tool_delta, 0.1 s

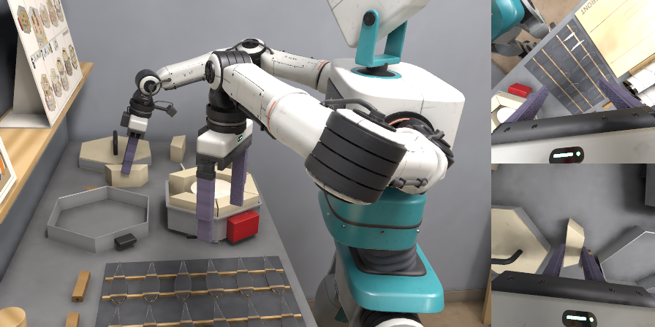R -309 573 1238, -25 97 -4, 17 0 -99, 39. L -13 416 717, 0 100 0, -36 0 -93, 128. Base. Camera 1493, 3 40 92, 100 -7 0

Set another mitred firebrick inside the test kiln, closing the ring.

R499500494500500500490 B500500500
